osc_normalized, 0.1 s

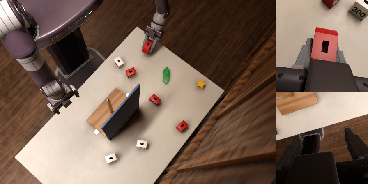R 360 -247 356, 0 0 -100, 0 -100 0, 94. L 315 288 52, 22 -67 -71, -95 -31 0, 40. Base. Camera 775 -249 1487, -21 21 -96, 69 72 1

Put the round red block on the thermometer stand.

[0.000, 0.000, 0.000, 0.000, 0.000, 0.000, -1.00, 0.019, -0.038, 0.132, 0.005, 0.000, -0.015, 0.29, 0.000, 0.000, 0.000]
